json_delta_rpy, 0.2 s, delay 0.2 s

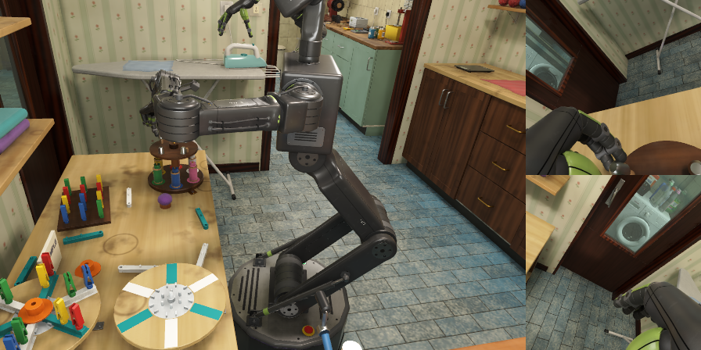R 287 -401 1207, 0 0 -100, 100 0 0, 96, tips 15 -12 123, 21 106 124, 4 106 125, -13 107 122, -28 104 102. L 483 13 940, 0 0 -100, -69 73 0, 10, tips 15 -34 124, 23 -60 125, 6 -59 125, -10 -42 56, -22 -42 51. Base. Camera 106 1141 1437, 2 -87 -49, -100 -6 5

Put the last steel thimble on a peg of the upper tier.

{"left": {"position": {"x": 0.5, "y": -0.2, "z": -7.3}, "grip": 0.00}}
